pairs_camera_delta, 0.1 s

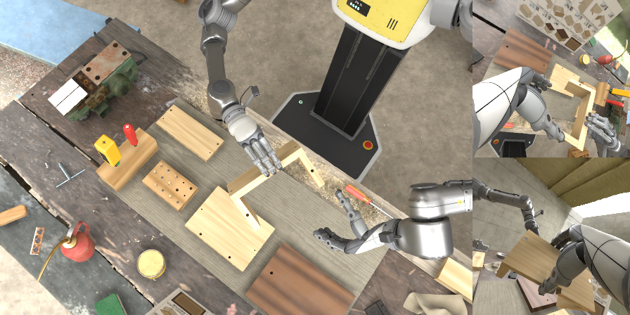R 93 11 1088, 54 79 28, 9 27 -96, 84, tips 10 -3 135, 25 97 136, 7 98 135, -11 99 131. L 218 137 976, -59 -54 59, 23 -82 -52, 103, tips 9 9 133, 25 -111 135, 7 -111 135, -11 -111 132. Base. Camera 2055, 2 -40 -92

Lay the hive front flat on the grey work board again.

R: position x=-3 y=-7 z=-12 rotation rx=-9.0 ry=-1.3 rz=-4.0 grip=-15 thumb thumb_x=-1 thumb_y=+47 thumb_z=-3 index index_x=-2 index_y=-26 index_z=-2 middle middle_x=+0 middle_y=-14 middle_z=-2 ring ring_x=+0 ring_y=-8 ring_z=+0 | L: position x=-9 y=-9 z=-10 rotation rx=+7.9 ry=-3.5 rz=-4.3 grip=+1 thumb thumb_x=+0 thumb_y=+0 thumb_z=+0 middle middle_x=+0 middle_y=+0 middle_z=+0 ring ring_x=+0 ring_y=+0 ring_z=+0 | base forward=+0 left=+0 turn_left=+0.0
